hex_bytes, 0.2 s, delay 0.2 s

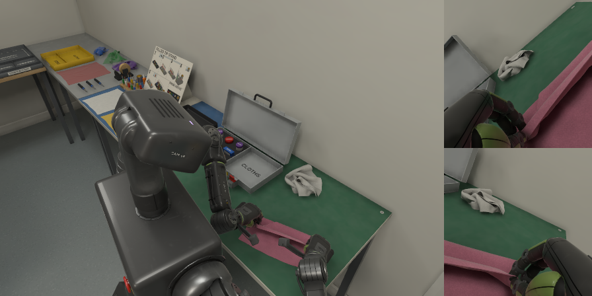R 268 893 567, -7 92 38, 66 -25 71, 0, tips 17 53 121, 24 62 125, 5 53 122, -10 43 56, -22 41 51. L 93 894 675, 13 96 23, -66 26 -71, 0, tips 16 -52 121, 24 -62 124, 6 -51 121, -10 -43 56, -22 -42 51. Base. Camera 937, -1 62 79, 100 2 0

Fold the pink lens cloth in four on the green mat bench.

8048037FC800800800FFF8008008008008008008008008008008008008008008007F97F2803800800800FFF800800800800800800800800800800800800800800800800800800
